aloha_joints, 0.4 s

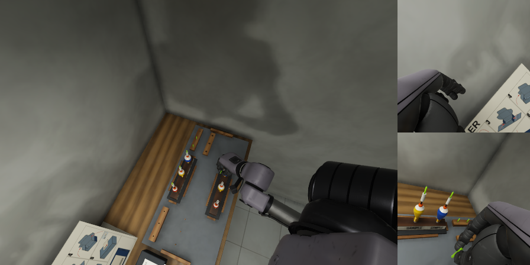R joints -43 6 132 -11 -51 35, 259 -308 234, 9 9 -99, 92 -39 4, 0, tips 15 40 124, 21 55 125, 5 44 70, -11 41 62, -27 38 56. L joints 3 26 131 21 -94 17, 449 340 395, 0 0 -100, -100 0 0, 96, tips 15 12 123, 26 -105 124, 5 -106 125, -16 -106 122, -40 -102 103. Torso joints 751. Base. Head -54 60. Camera 199 -54 987, 29 -40 -87, -81 -58 0
[0.052, 0.453, 2.284, 0.372, -1.635, 0.291, 1.00, 0.015, 0.012, 0.123, 0.026, -0.105, 0.124, 0.005, -0.106, 0.125, -0.016, -0.106, 0.122, -0.040, -0.102, 0.103, -0.751, 0.104, 2.300, -0.188, -0.891, 0.603, 0.00, 0.015, 0.040, 0.124, 0.021, 0.055, 0.125, 0.005, 0.044, 0.070, -0.011, 0.041, 0.062, -0.027, 0.038, 0.056, 0.751, 0.000, 0.000, 0.000, -0.948, 1.052]

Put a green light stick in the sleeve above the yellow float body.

[0.052, 0.450, 2.284, 0.370, -1.636, 0.290, 1.00, 0.015, 0.012, 0.123, 0.026, -0.105, 0.124, 0.005, -0.106, 0.125, -0.016, -0.106, 0.122, -0.040, -0.102, 0.103, -0.839, -0.039, 2.354, -0.202, -0.831, 0.473, 0.00, 0.016, 0.044, 0.123, 0.021, 0.052, 0.125, 0.005, 0.044, 0.070, -0.011, 0.041, 0.062, -0.027, 0.038, 0.057, 0.751, 0.000, 0.000, 0.000, -0.947, 1.052]
